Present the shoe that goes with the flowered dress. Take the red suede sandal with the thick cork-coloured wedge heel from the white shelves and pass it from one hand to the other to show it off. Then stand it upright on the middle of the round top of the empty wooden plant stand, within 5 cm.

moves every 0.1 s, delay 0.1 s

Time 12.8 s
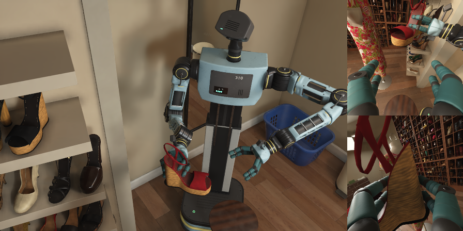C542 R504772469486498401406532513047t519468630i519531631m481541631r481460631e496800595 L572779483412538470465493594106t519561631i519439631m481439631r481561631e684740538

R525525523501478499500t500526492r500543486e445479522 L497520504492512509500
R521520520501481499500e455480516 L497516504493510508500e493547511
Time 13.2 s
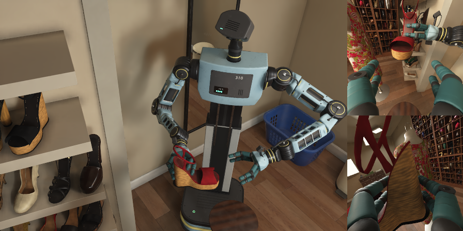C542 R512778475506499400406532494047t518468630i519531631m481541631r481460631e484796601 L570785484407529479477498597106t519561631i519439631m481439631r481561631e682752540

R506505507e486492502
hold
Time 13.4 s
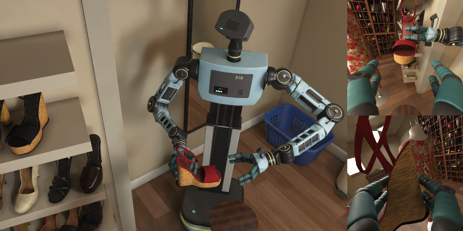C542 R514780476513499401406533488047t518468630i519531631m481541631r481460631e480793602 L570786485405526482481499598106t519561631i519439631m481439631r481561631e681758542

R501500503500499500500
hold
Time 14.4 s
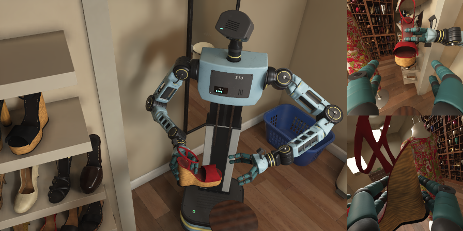C542 R515781477515500401407533485047t518468630i519531631m481541631r481460631e479792602 L570787485405524482481500598106t519561631i519439631m481439631r481561631e681759542

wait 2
L492501500500501499500
L482503498500501498500e487508489
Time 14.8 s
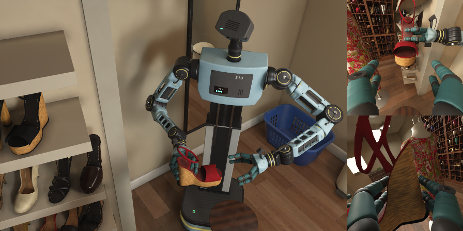C542 R515781477515500401407533485047t518468630i519531631m481541631r481460631e478792602 L570787485405524482481500598106t519561631i519439631m481439631r481561631e681759542

L469506496500502497500
L459507495500501496500
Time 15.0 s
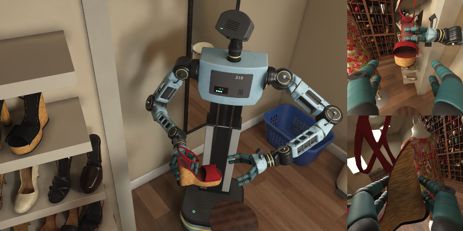C542 R515781477515500401407533486047t518468630i519531631m481541631r481460631e478792602 L567788484405525483482500598106t519561631i519439631m481439631r481561631e678761539

L455506494500501496500
L454503494
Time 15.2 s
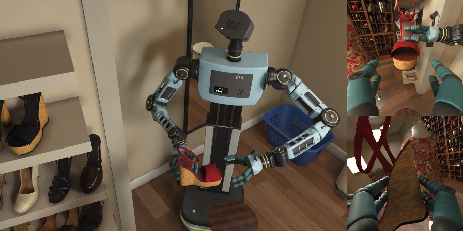C542 R515781477515500401407533486047t518468630i519531631m481541631r481460631e479792602 L560789483405527484483500599106t519561631i519439631m481439631r481561631e673762535

L456501495
L459499496
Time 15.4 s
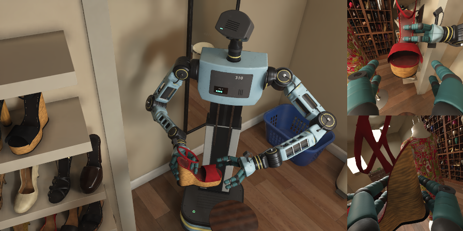C542 R515781477515500401407533486047t518468630i519531631m481541631r481460631e478792602 L553790482405529484484500599106t519561631i519439631m481439631r481561631e668762530

L465498497
L473498498
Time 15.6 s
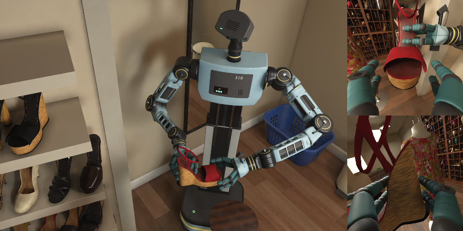C542 R515781477515500401407533486047t518468630i519531631m481541631r481460631e479792602 L546790481406529484484500599106t519561631i519439631m481439631r481561631e663762527

L483499499
hold
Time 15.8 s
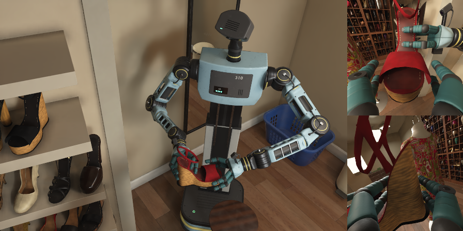C542 R515781477515500401407533486047t518468630i519531631m481541631r481460631e479792602 L543790481406529484484501599106t519561631i519439631m481439631r481561631e661761526

hold
hold
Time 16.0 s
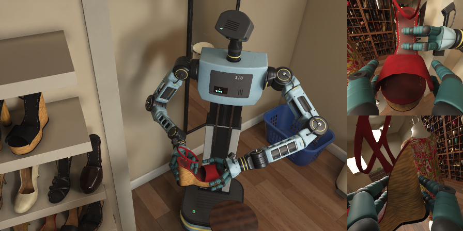C542 R515781477515500401407533486047t518468630i519531631m481541631r481460631e478792602 L541790480406529484484501599106t519561631i519439631m481439631r481561631e660761525

hold
hold
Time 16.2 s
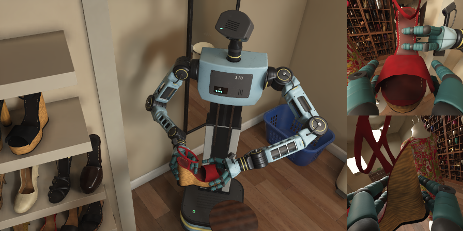C542 R515781477515500401407533485047t518468630i519531631m481541631r481460631e478792602 L541790480406529484483501599106t519561631i519439631m481439631r481561631e660761525

hold
L501499501
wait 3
Lt500494500i500505500m500505500r500495500
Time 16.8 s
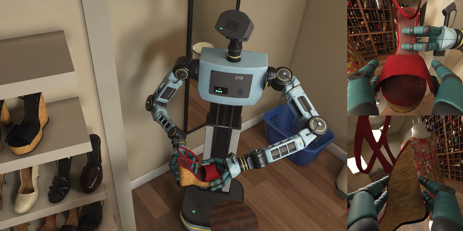C542 R515781477515500401407533485047t518468630i519531631m481541631r481460631e478792602 L541790480406529484483501599106t519561631i519439631m481439631r481561631e660761525

Lt500488500i500511500m500511500r500489500
Lt500488500i500511500m500511500r500489500
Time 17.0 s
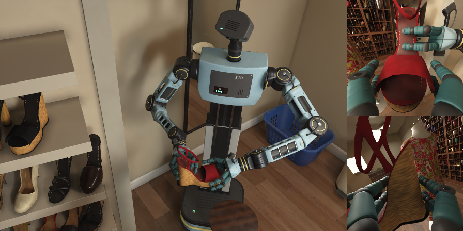C542 R515781477515500401407533485047t518468630i519531631m481541631r481460631e478792602 L541790480406529484483501599095t519555631i519443632m481443632r481557632e660761525

Lt500488500i500510500m500510500r500490500
Lt500488500i500510499m500510499r500490499
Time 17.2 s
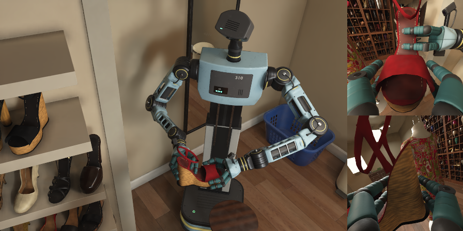C542 R515781477515500401407533485047t518468630i519531631m481541631r481460631e478792602 L541790480406529484483501599082t519548631i519450632m481450632r481550632e660761525

Lt500501500i500511500m500511500r500489500
Lt500502500i500498500m500511500r500489500
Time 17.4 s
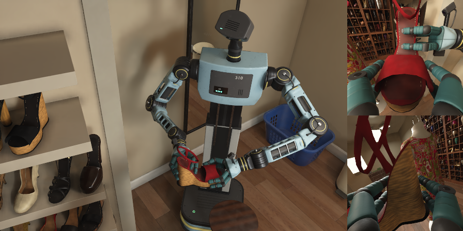C542 R515781477515500401407533486047t518468630i519531631m481541631r481460631e479792602 L541790480406529484484501599077t519546631i519452631m481453631r481546631e660761525

Lt500487500i500515500m500514500r500487500
L501499502t500474497i500532496m500529496r500469496
Lt500466494i500546490m500543490r500456490
Li500546490m500544490
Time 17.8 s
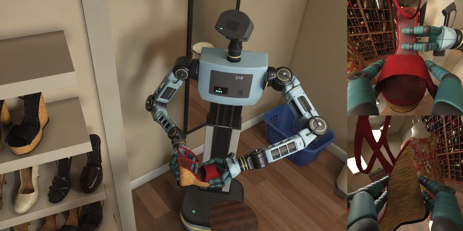C542 R515781477515500401407533486047t518468630i519531631m481541631r481460631e479792602 L541790480406529484484501599075t519544631i519453631m481455631r481543631e660761525

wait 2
Rt500513498i500480495m500476496r500523496
Rt500501500i500501500m500501500r500501500
Rt500498500i500502500m500502500r500498500
Rt500496500i500504500m500504500r500496500
R500500502t500487500i500514500m500509500r500490500
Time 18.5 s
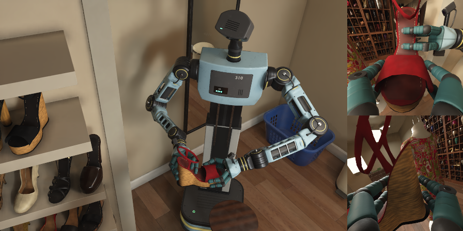C542 R515781477515499401407533486051t518466630i519533631m481544631r481459631e479792602 L541790480406529484484501599074t519544631i519453631m481455631r481543631e660761525

Rt500480501i500522500m500517500r500484500
Rt500485500i500517500m500511500r500490500
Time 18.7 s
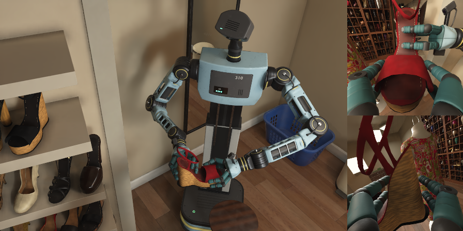C542 R515781477515499401407533485065t518458631i519540631m481548631r481454631e478792603 L541790480406530484484501599074t519544631i519453631m481455631r481543631e660761525

Rm500502500r500496500
hold
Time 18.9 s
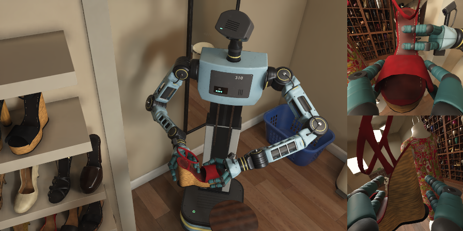C542 R515781477515499401407533485086t518448631i519550632m481556632r481446632e479792603 L541790480406530484483501599074t519544631i519453631m481455631r481543631e660761525

hold
R501499501
hold
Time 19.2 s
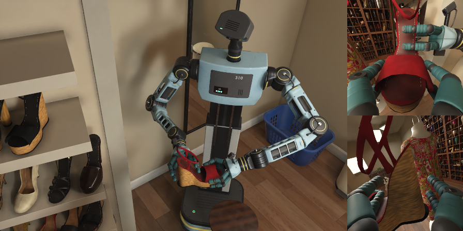C542 R515781477515500401407533485090t518447631i519553631m481554631r481446631e479792603 L541790480406530484483501599074t519544631i519453631m481455631r481543631e660761525

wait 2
R500499506
R498499514e492495510
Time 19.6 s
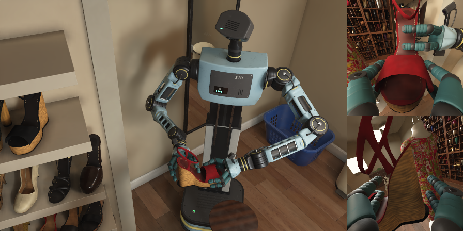C542 R515781477515500401407533485090t518447631i519553631m481554631r481446631e479792603 L541790480406530484483501599074t519544631i519453631m481455631r481543631e660761525

R496499527e487490521
R493499539500500501500e483485534
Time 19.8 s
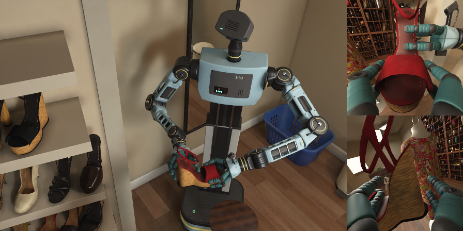C542 R514781480515500401407533486090t518447631i519553631m481554631r481446631e477791605 L541790480406530484484501599074t519544631i519453631m481455631r481543631e660761525

R492499548e484481543 L501500503500498501500
R491499551e490481549 L503505504500495501500
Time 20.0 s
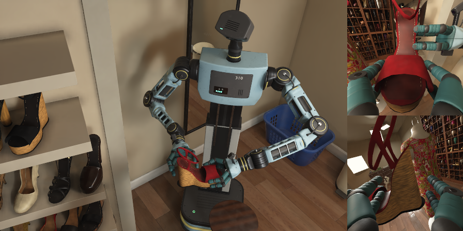C542 R513781487515500401407533486090t518447631i519553631m481554631r481446631e474788612 L541790480406530484483501599074t519544631i519453631m481455631r481543631e660761525

R493500546 L509514506500492501500
R494501537 L516526508500489501500
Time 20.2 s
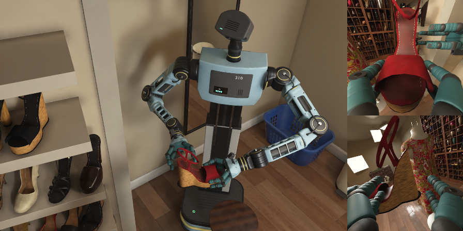C542 R511781495515500401407533485090t518447631i519553631m481554631r481446631e473785620 L542792481407529480479501598074t519544631i519453631m481455631r481543631e661760525

R497501525 L523538511500488501500
L528548512500487500500
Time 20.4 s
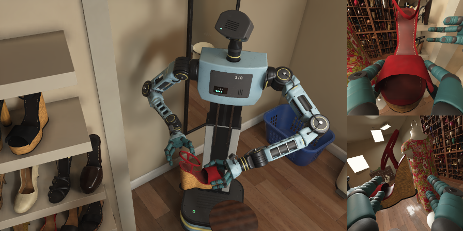C542 R510781499516500401407533485090t518447631i519553631m481554631r481446631e473784623 L544796481408529476474500597074t519544631i519453631m481455631r481543631e662759525

L531554514500488500500
L532556514500489500500e514530527
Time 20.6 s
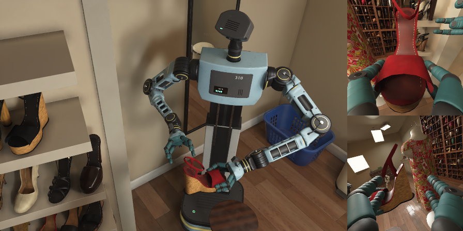C542 R510782501515500401407533485090t518447631i519553631m481554631r481446631e474784627 L548803483410529469468500595074t519544631i519453631m481455631r481543631e664759526

L532557515500489500500
L533557515500490500500
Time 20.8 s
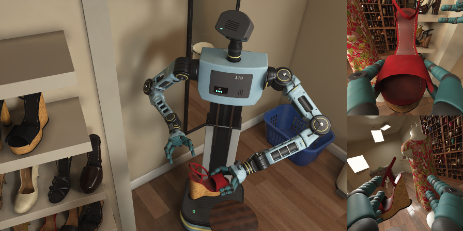C542 R510782501515500401407533485090t518447631i519553631m481554631r481446631e474784627 L553813485412529464462500593074t519544631i519453631m481455631r481543631e666762529

L534557516500490500500
L534558516500490501500
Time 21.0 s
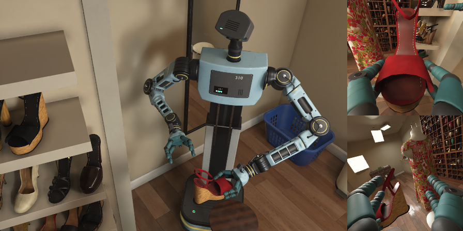C542 R510782501515500401407533486090t518447631i519553631m481554631r481446631e475784627 L559822486414530459457500590074t519544631i519453631m481455631r481543631e668768534

L534558515500490501500
L533558515500490501500
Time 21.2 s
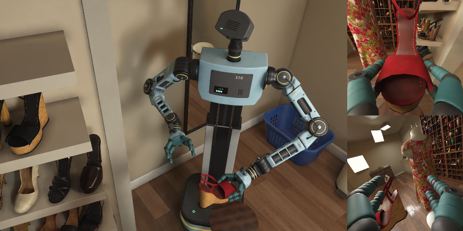C542 R510782501515500401407533486090t518447631i519553631m481554631r481446631e475784627 L566834489417529453450500587074t519544631i519453631m481455631r481543631e669773539

L533557515500490500500
L533557515500489500500
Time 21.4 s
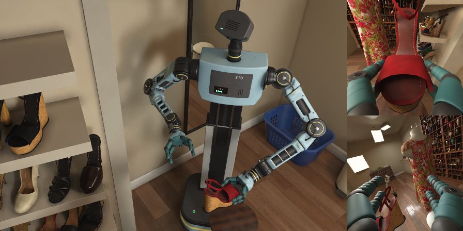C542 R510782501515500401407533486090t518447631i519553631m481554631r481446631e475784627 L569841491419529449447500585074t519544631i519453631m481455631r481543631e668774540

R500499502 L534557515499488500500
L534557515499487500500
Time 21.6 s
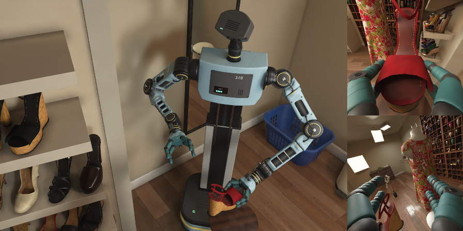C542 R510782501515500401407533486090t518447631i519553631m481554631r481446631e475784627 L575850493422529445442499581074t519544631i519453631m481455631r481543631e667778543

L533554514500487500500
L530549513500487500500
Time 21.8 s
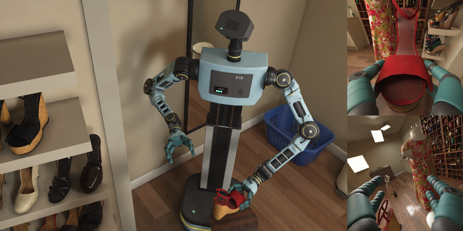C542 R510782501515500401407533486090t518447631i519553631m481554631r481446631e474784627 L581861495427529438435500576074t519544631i519453631m481455631r481543631e663784547

L524541511500488499500
L518531509500490499500
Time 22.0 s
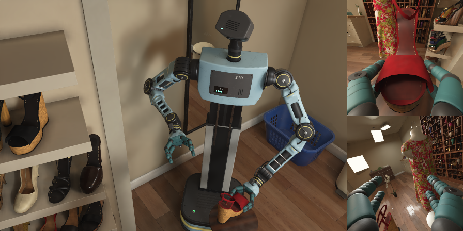C542 R510782501515500401407533486090t518447631i519553631m481554631r481446631e474783627 L585867496430529435432499573074t519544631i519453631m481455631r481543631e662786549

L512520506500493500500
L507511503500496500500
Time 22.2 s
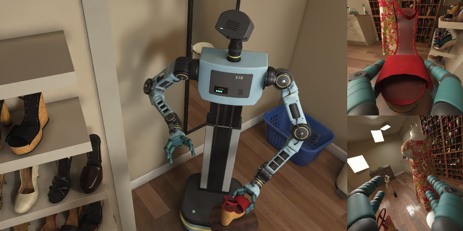C542 R510782501515500401407533486090t518447631i519553631m481554631r481446631e474783627 L588872498434529431428500569074t519544631i519453631m481455631r481543631e659789551

hold
hold
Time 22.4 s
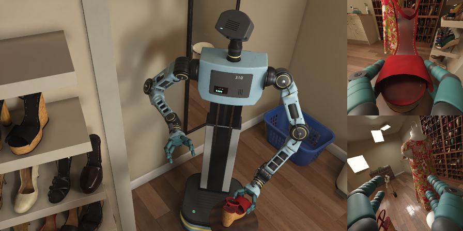C542 R510782501515500401407533486090t518447631i519553631m481554631r481446631e474784627 L589874498435530430426500568074t519544631i519453631m481455631r481543631e657790552

hold
hold
hold
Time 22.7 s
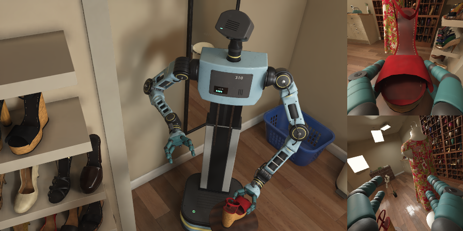C542 R510782501515500401407533486090t518447631i519553631m481554631r481446631e475784627 L589874498436530430426500567074t519544631i519453631m481455631r481543631e657790552

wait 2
R499500500
L500498500
hold
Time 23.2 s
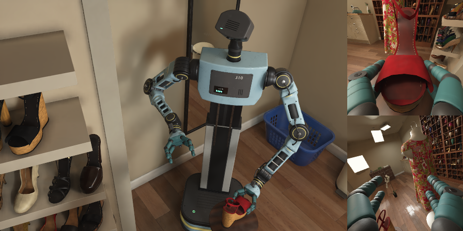C542 R510782501515500401407533486090t518447631i519553631m481554631r481446631e475784627 L589874498436530430426500567074t519544631i519453631m481455631r481543631e657790552

hold
hold
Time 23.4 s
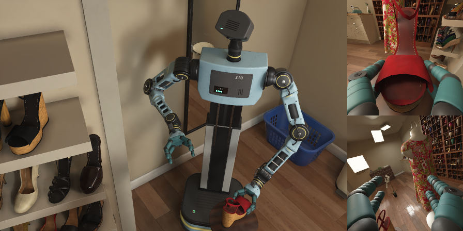C542 R510782501515500401407533486090t518447631i519553631m481554631r481446631e474784627 L589874498436530430426500567074t519544631i519453631m481455631r481543631e657790552

R500500501 L501499501
R500505501e500505500 L501504501e499504497
R500513501e500514500 L501512501e499513498
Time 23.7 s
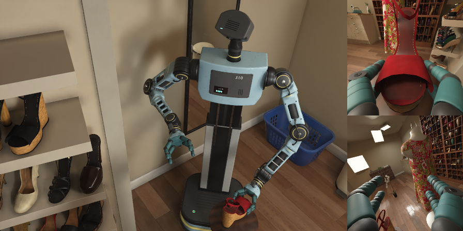C542 R510782501515500401407533486090t518447631i519553631m481554631r481446631e474784627 L589874498436530430426500567074t519544631i519453631m481455631r481543631e657790552

R500522502e501522500 L500521501e498522498
R500528501e502528501 L500527501e497528500
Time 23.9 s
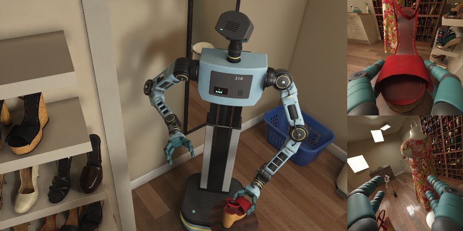C542 R510784501515500401407533486090t518447631i519553631m481554631r481446631e475785627 L589877498436530430426500567074t519544631i519453631m481455631r481543631e657791552

R501528501e501529500 L500528501e498529500
R501523501e498525499 L500523501e502525500
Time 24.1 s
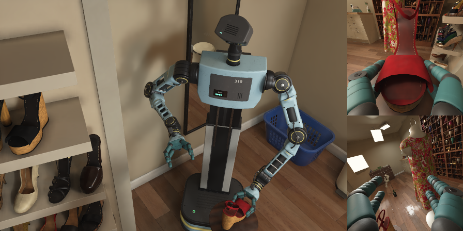C542 R510790501515500401407533486090t518447631i519553631m481554631r481446631e475792627 L589882498436530430426500567074t519544631i519453631m481455631r481543631e656798552

R501514502e497516499 Le502517499
hold
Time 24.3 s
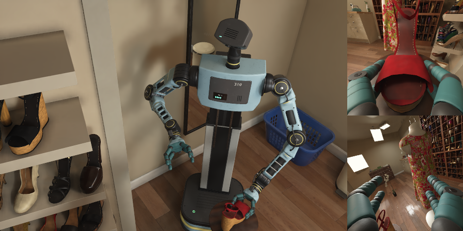C542 R510793501515500401407533486090t518447631i519553631m481554631r481446631e475794627 L589885498436530430426500567074t519544631i519453631m481455631r481543631e656800552

hold
hold
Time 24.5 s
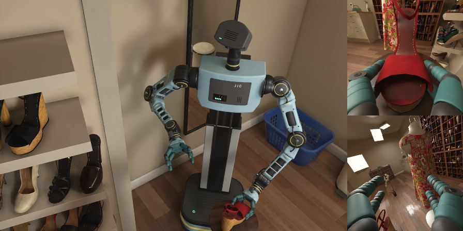C542 R510794501515500401407533486090t518447631i519553631m481554631r481446631e474795627 L589886498436530430426500567074t519544631i519453631m481455631r481543631e657802552

hold
R500500501 L500501502
L500503502
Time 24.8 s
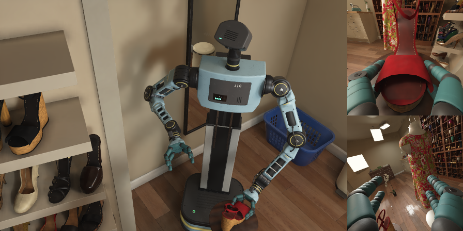C542 R510794501515500401407533486090t518447631i519553631m481554631r481446631e475796627 L589886498436530430426500567074t519544631i519453631m481455631r481543631e657802552

L500505502499500501500
L500506502
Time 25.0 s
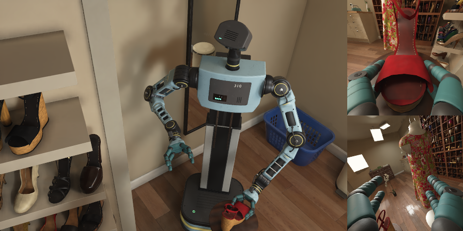C542 R510794501515500401407533486090t518447631i519553631m481554631r481446631e475796627 L589887498436530430426500567074t519544631i519453631m481455631r481543631e656802552

L500506502
L501507501
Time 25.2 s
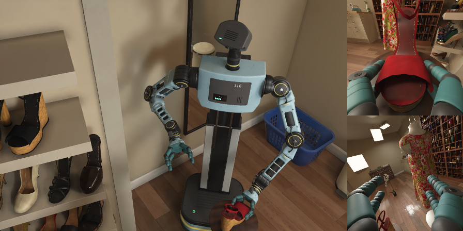C542 R510794501515500401407533486090t518447631i519553631m481554631r481446631e475795627 L589888498435529429426500567074t519544631i519453631m481455631r481543631e654803552

L500499501
L501499501
